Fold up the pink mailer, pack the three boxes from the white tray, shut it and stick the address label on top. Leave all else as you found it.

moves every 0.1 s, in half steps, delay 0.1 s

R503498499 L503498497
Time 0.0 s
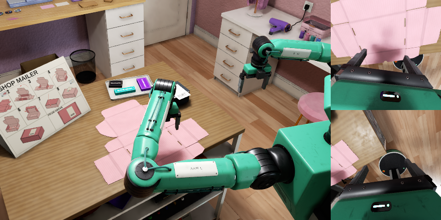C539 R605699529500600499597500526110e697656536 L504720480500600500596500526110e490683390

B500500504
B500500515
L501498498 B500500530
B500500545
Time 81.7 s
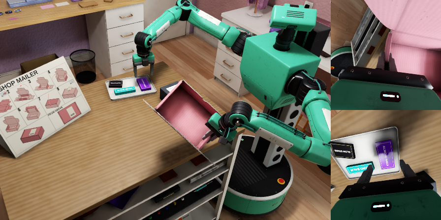C539 R477733603500600500594500533080e531665678 L547714463457587524426450546009e657696427

L488504530469520507500
L486508529467522507500
L485510526467522507500
L485514526469522507500
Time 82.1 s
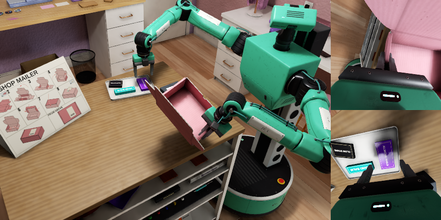C539 R477733603500600500594500533080e531665678 L543716469456589510437461568009e650695428

L486514525469520507500
L487516523467520507500
L487518521468522505500
L486520518470522505500
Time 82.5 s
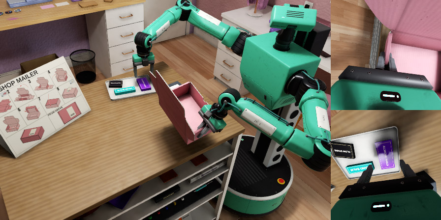C539 R477733603500600500594500533080e531665678 L540720474453588496450477584009e644694430

L487522516469522507497
L490524515469520507500e480498507
L492526514473518504500
L494526510484512502500
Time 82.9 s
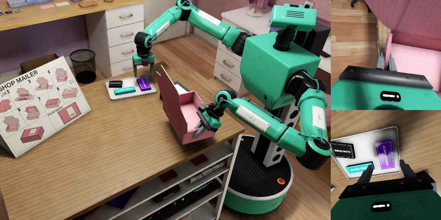C539 R477733603500600500594500533080e531665678 L537725478448584483465497594008e640694431

L494530509
L496530505
L499532504
L499532504
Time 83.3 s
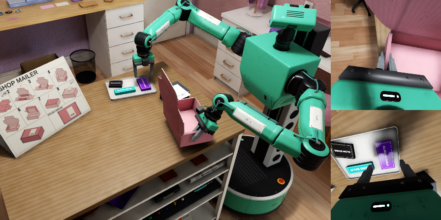C539 R477733603500600500594500533080e531665678 L535732479447583481468501595008e638696432

L499530504
L499524502
L502518501
L502516501
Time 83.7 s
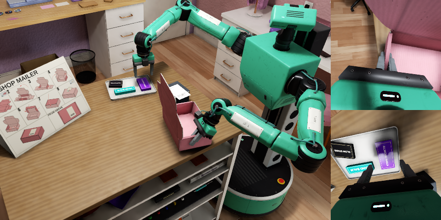C539 R477733603500600500594500533080e531665678 L535738479447583481468501595008e637700432

L502516501499500502522
L502510501
R502498501
hold
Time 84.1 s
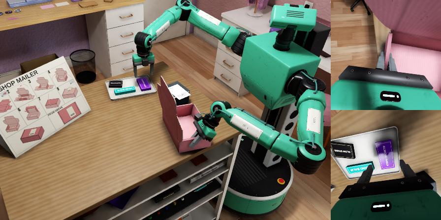C539 R477733603500600500594500533080e531665678 L535742480446582481468501595008e637701432

hold
hold
L503498499
hold
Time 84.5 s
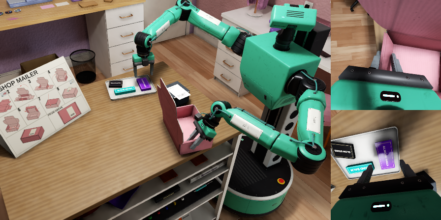C539 R477733603500600500594500533080e531665678 L535741480446582481468501595030e637701432

L503498499500500500497
L502498501500500500509
hold
hold
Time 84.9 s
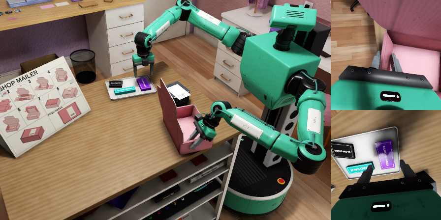C539 R477733603500600500594500533080e531665678 L535741480446582481468501595030e637701432

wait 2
L510508491504498491490
L517514485506498485490e503494499
L513510488506498490490
L506504496501500496480
